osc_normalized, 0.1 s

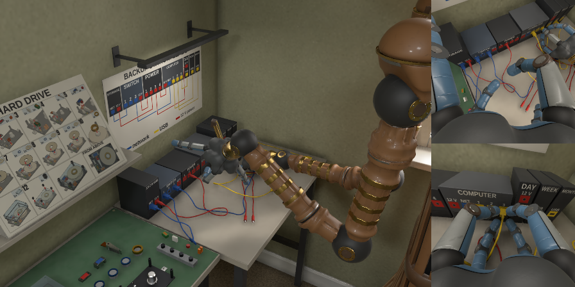R 793 -201 58, 98 -4 -18, -14 -78 -61, 25, tips 0 -23 179, 22 0 178, 0 22 178, -22 0 178. L 664 144 222, 65 -36 -66, 8 -84 53, 30, tips 0 25 163, 146 0 158, 0 -25 162, -146 0 157. Base. Camera -11 1209 1011, 45 -74 -49, -85 -52 0

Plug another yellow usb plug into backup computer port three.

[0.000, 0.000, 0.000, 0.000, 0.000, 0.000, 0.75, 0.000, 0.000, 0.000, 0.000, 0.000, 0.000, 0.000, 0.000, 0.000, 0.000, 0.000, 0.000, 0.000, 0.000, 0.000, 0.000, 0.000, 0.000, 0.69, 0.000, 0.000, 0.000, 0.000, 0.000, 0.000, 0.000, 0.000, 0.000, 0.000, 0.000, 0.000, 0.000, 0.000, 0.000]
